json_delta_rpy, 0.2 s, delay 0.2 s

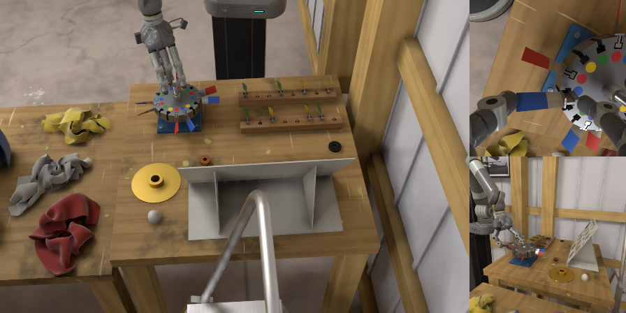R 488 -193 119, 16 9 -98, 86 47 18, 68, tips 0 -46 176, 30 95 176, 0 45 178, -30 95 176. Base. Camera 1717 162 1217, -63 -7 -77, -8 100 -3

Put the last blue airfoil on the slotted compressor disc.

{"arm": {"position": {"x": -0.6, "y": -0.1, "z": -9.6}, "rotation": {"roll": 0.5, "pitch": 0.1, "yaw": 0.0}, "grip": 0.35}}
